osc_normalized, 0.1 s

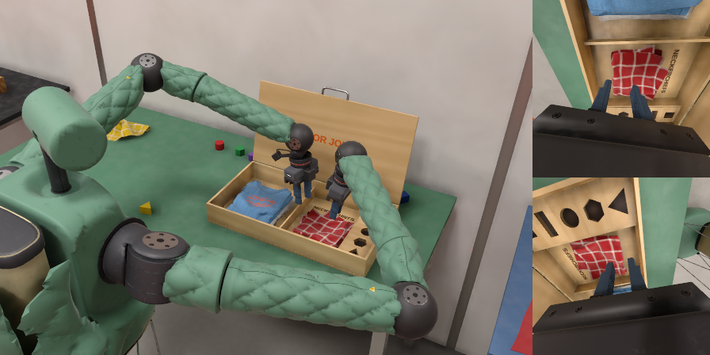R 675 -405 169, 0 15 -99, -100 -3 0, 24. L 707 -278 155, -2 -12 -99, 98 -22 1, 34. Base. Camera -537 -901 1172, 71 43 -56, 52 -85 0

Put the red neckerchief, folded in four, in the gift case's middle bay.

[-0.018, -0.021, 0.016, -0.008, -0.007, 0.003, 0.56, 0.037, 0.011, -0.007, 0.017, -0.007, -0.092, 0.38, 0.000, 0.000, 0.000]
